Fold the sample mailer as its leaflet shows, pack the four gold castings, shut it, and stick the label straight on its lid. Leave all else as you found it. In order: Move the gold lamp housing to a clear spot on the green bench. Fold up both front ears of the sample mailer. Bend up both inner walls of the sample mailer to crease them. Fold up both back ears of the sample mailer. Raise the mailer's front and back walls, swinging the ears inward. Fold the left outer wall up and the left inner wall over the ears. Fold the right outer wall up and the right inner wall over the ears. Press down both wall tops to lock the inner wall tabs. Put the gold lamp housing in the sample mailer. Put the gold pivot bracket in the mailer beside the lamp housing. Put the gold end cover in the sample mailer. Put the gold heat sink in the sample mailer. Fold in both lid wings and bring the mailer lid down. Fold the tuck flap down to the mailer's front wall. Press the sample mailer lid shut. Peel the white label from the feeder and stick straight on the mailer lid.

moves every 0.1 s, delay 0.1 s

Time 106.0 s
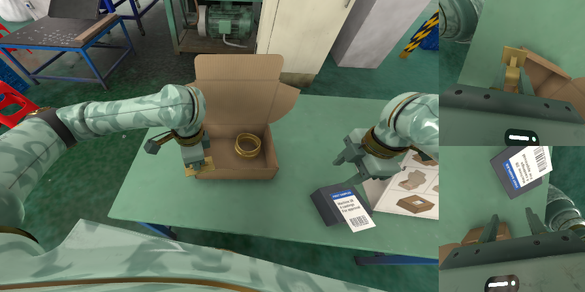C554 R587608303500600500497500400056e629570247 L484612313500600500475500597024e414571311 E511554

B524522436
B520519445
B515514457
B510509472
B504504488
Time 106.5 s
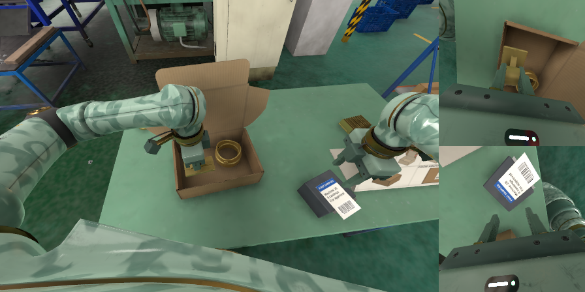C555 R587608303500600500497500400056e629570247 L485612313500600500475500597024e414570311 E511554

hold
hold
hold
hold
hold
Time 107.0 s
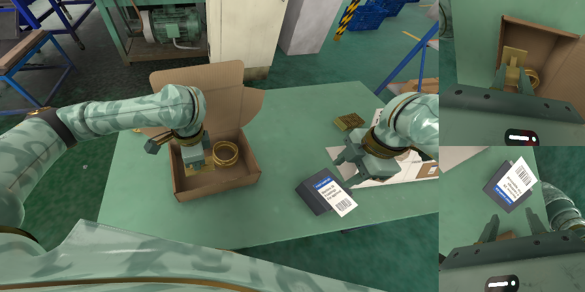C554 R587608303500600500497500400056e629570247 L484612313500600500475500597024e414571311 E511554

hold
L520505506
L541511512
L551513515500499500500e550514508
L551513515
